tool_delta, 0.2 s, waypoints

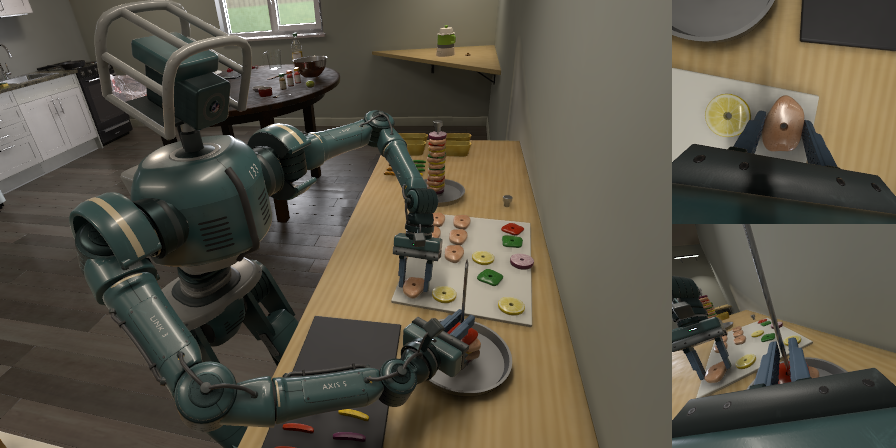R 198 595 627, 72 2 69, 69 1 -72, 14. L 136 673 845, -14 94 -32, -92 0 39, 50. Base. Camera 704, -4 50 87, 100 9 0

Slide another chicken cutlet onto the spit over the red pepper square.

R540499476500500500500 L518494474503500493499 B500500500
